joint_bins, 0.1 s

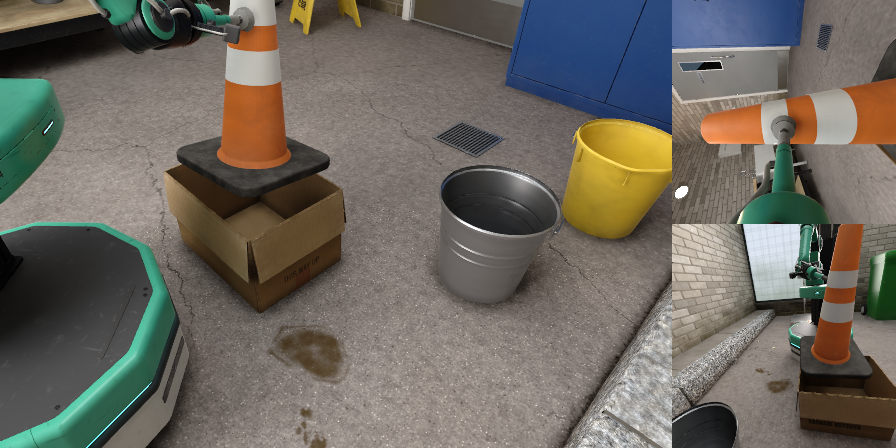R joints -32 -3 42 112 -47 -55 111, 408 404 637, 34 91 -25, -9 -23 -97, 0. Torso joints 268. Camera 591 -522 913, 0 77 -64, 100 1 1

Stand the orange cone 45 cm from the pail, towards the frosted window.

141 129 127 129 120 126 130 0 128
